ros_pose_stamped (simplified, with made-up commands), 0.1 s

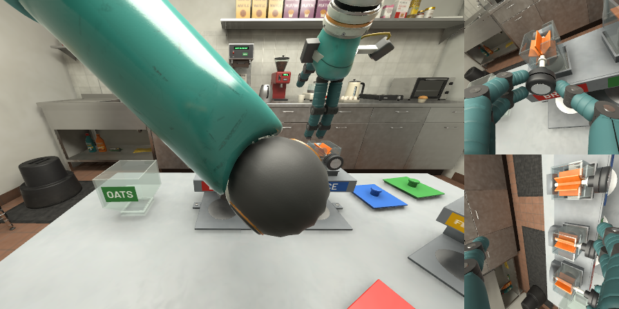R 578 -165 300, 63 -6 -78, -78 0 -63, 126, tips 0 -75 145, 12 74 146, -12 74 146. L 517 23 179, 89 24 -39, 2 -87 -50, 31, tips 0 25 145, 12 -23 147, -12 -24 146. Base. Head 0 23. Camera 201 0 340, 92 0 -39, 0 -100 0
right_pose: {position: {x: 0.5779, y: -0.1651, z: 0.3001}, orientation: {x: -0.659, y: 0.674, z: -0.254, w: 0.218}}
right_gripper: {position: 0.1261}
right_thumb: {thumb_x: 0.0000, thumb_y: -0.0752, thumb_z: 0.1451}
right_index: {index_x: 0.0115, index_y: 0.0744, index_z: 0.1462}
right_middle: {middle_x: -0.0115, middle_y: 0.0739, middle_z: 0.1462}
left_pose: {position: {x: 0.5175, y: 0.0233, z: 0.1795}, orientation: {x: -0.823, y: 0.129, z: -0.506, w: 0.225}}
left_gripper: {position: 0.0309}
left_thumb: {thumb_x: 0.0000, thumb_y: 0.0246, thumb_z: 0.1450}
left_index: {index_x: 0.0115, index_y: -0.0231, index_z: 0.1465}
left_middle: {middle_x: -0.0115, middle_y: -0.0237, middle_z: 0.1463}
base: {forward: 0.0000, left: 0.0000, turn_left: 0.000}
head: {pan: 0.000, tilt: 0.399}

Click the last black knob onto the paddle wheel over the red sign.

right_pose: {position: {x: 0.5779, y: -0.1652, z: 0.3001}, orientation: {x: -0.659, y: 0.674, z: -0.254, w: 0.218}}
right_thumb: {thumb_x: 0.0000, thumb_y: -0.0751, thumb_z: 0.1452}
right_index: {index_x: 0.0115, index_y: 0.0743, index_z: 0.1462}
right_middle: {middle_x: -0.0115, middle_y: 0.0737, middle_z: 0.1462}
left_pose: {position: {x: 0.5234, y: 0.0231, z: 0.1795}, orientation: {x: -0.823, y: 0.128, z: -0.506, w: 0.226}}
left_gripper: {position: 0.0160}
left_thumb: {thumb_x: 0.0000, thumb_y: 0.0174, thumb_z: 0.1429}
left_index: {index_x: 0.0115, index_y: -0.0173, index_z: 0.1452}
left_middle: {middle_x: -0.0115, middle_y: -0.0171, middle_z: 0.1445}
base: {forward: 0.0000, left: -0.0002, turn_left: 0.000}
